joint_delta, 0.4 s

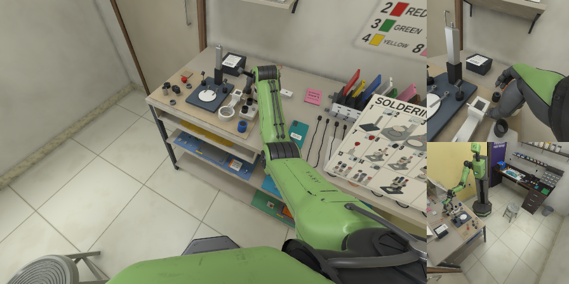R joints 47 8 63 -58 33, 772 -234 116, 35 21 -91, 84 -50 20, 60, tips 15 9 124, 23 84 125, 6 84 125, -10 40 66. Torso joints 704. Base. Camera 122 -8 609, 57 -6 -82, -11 -99 0

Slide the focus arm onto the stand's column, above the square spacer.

R506476434553590501t500500500i500500500m500501500r500500499 B500500500
